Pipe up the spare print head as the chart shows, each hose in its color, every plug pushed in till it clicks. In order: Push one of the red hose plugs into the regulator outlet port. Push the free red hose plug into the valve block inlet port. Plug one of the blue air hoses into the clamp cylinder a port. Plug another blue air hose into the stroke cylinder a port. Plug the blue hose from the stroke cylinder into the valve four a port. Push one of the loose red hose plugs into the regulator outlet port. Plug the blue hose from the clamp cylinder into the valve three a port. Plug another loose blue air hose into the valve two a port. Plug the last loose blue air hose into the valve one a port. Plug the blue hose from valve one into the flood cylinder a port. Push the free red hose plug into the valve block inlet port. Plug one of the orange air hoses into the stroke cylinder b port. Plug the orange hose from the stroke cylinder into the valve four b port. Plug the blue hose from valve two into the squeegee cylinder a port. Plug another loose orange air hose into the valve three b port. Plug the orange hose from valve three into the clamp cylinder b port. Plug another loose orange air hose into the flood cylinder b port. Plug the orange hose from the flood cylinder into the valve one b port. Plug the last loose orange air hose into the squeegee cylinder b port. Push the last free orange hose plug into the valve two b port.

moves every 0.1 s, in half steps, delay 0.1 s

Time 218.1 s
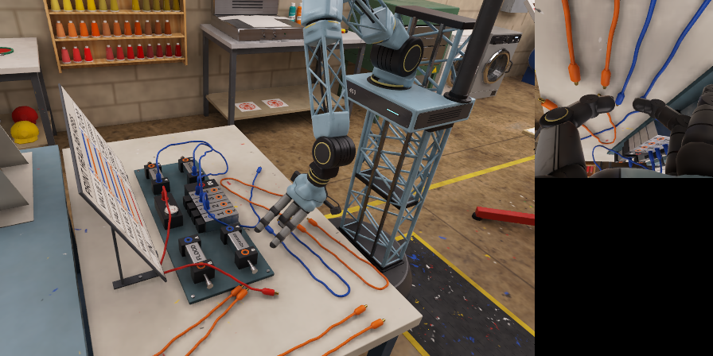C533 R532677466474595515436494423026t500474658i530625657m500524660r470624657e539513518

R493522508m500499500
R486542512500502500500t500503500m500495500
R486546512t500504500
R491532508t500504500
R496522507t500501499m500497499
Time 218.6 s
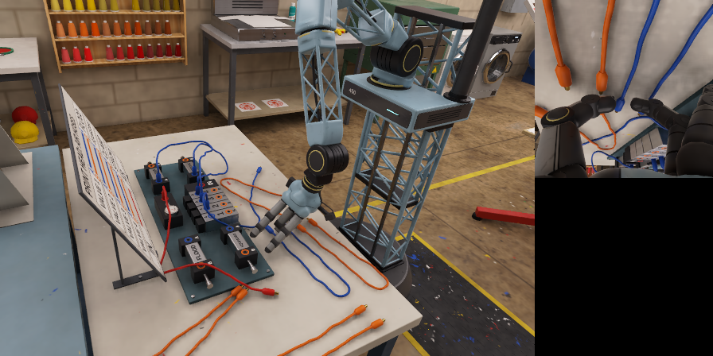C533 R529685468474595515435495424019t500477658i530625657m500519660r470624657e536519517

R496520505t500505497i500497503m500491495r500495504
R499514502500500500500t500501500i500499500m500499500r500501500
Rt500502500i500499501m500496499r500499501
R502502501t500499502i500502498m500504503r500503498
Rt500499502
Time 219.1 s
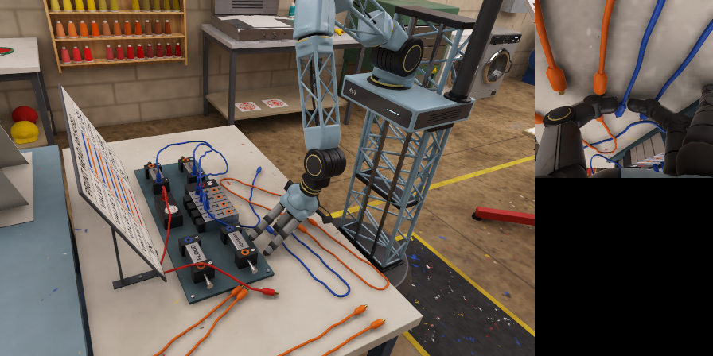C533 R529687468474595515435495424012t500480656i530625657m500515659r470624658e536521516

hold
Rt500502501m500497500
Rt500504501m500495500
hold
Rt500504501m500495500
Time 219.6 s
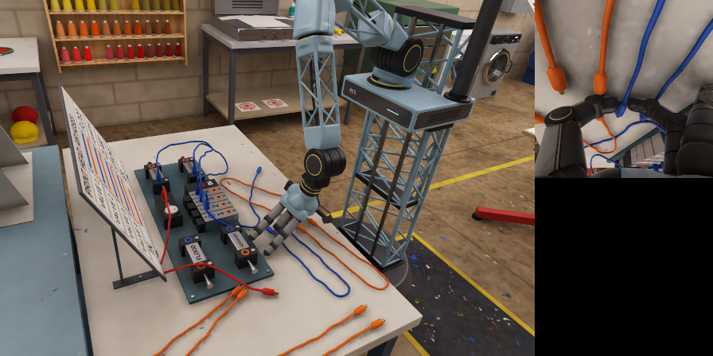C533 R529687468475595515435495424008t500482657i530622659m500514660r470625657e536521516

Rt500499501m500495500
Rt500499500m500497499
Rt500505497i500499500m500490494r500497503
Rt500510495i500496503m500484490r500493506
R503498503t500512494i500493506m500482488r500491508
